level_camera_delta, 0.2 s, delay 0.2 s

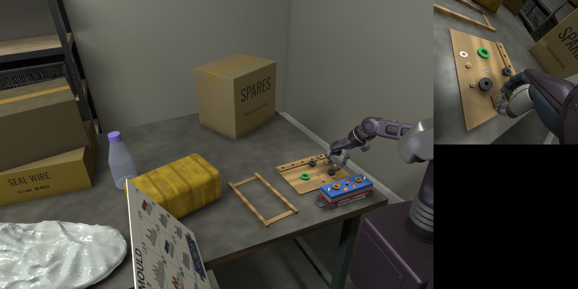R 411 706 971, 0 100 0, -86 0 50, 24, tips 13 21 104, 20 58 105, 5 58 105, -8 34 56, -18 33 50. Base. Camera 741, -4 52 85, 100 7 0

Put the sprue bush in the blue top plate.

R500500500500500500487t500506500i500493500m500491500r500500500l500500499 B500500500
